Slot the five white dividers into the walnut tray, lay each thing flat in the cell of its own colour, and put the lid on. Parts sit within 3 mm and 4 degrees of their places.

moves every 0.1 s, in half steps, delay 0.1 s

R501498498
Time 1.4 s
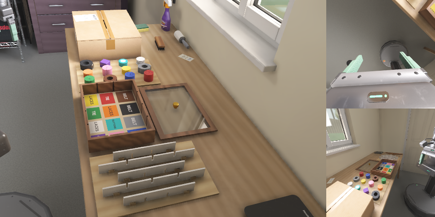C538 R343643539500600500584500445110e334534462

E510497
E535491
E569483
R501500498 E599475
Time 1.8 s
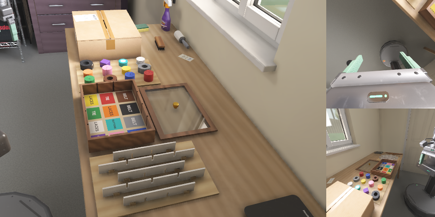C538 R343643539500600500584500445110e334534462

E614471
E609472
E585479
E551487
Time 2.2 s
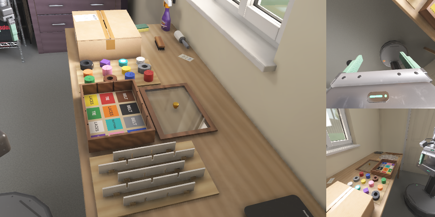C538 R343643539500600500584500445110e334534462

hold
hold
hold
hold
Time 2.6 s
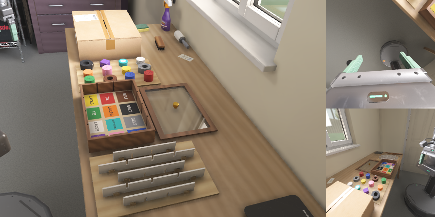C538 R343643539500600500584500445110e334534462

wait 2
B501501499
B505503492
B512508480
B520514467
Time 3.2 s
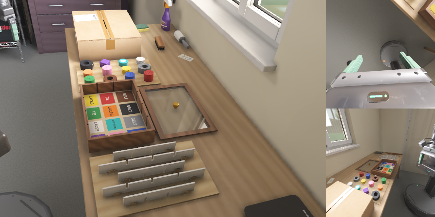C538 R345643540500600500583500444110e335534463

B527519455
B533522445
B538524437
B542526430
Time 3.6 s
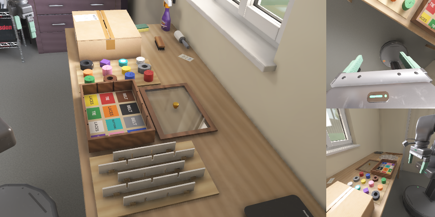C538 R363643551500600500574500433110e341534475

B544528426
B546529424
B546529424
B544528426
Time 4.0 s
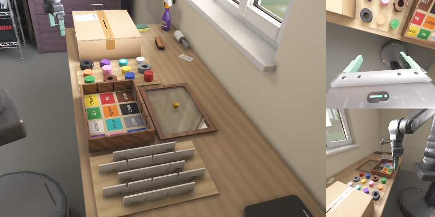C538 R394643564500600500557500418110e355534493

B541527431
B537524438
B532521446
B526517456
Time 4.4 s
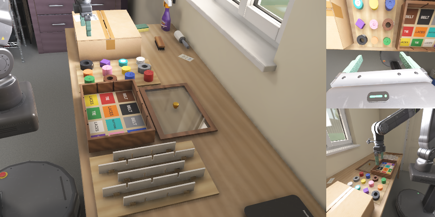C538 R424643568500600500539500408110e372534508

B519513468
B512508481
B504503492
hold
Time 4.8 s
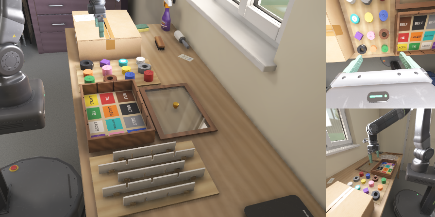C538 R437643568500600500531500405110e381534513

hold
hold
hold
hold
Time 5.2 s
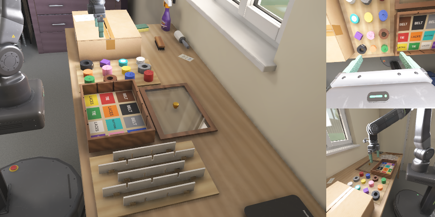C538 R437643568500600500532500405110e381534513

hold
R508504477500500500460
R519510452500500500460
R531516424500500500460
R538518403
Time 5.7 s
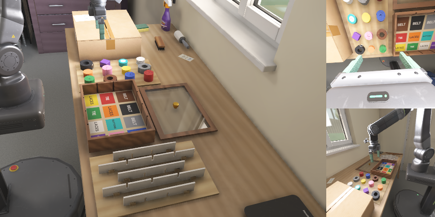C538 R439644563500600500531500405110e382534512

R543522390500500500460
R546524387500500500460
R546524387501500498473
R546524387
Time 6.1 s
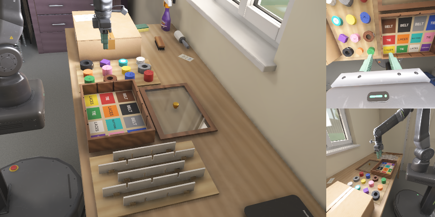C538 R447649541499600500532501405037e385533505

R546524387498502499500
R546524387
R546526387
R546526387
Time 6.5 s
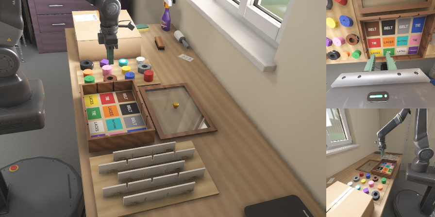C538 R457655516499600501531501405031e391533499

R546524387
R546524387
R548524387
R548524387
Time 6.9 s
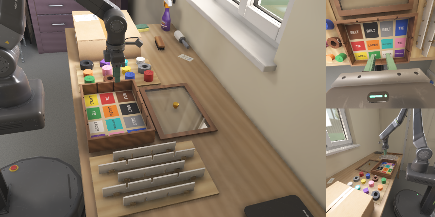C538 R466660492499600501531501405031e402536493

R548524387
R546526387498502499500
R546526387
R546524387
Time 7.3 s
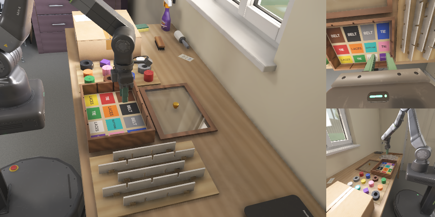C538 R476666468499600501530501405031e414541484

R546524387
R546524391
R541522402
R533518416
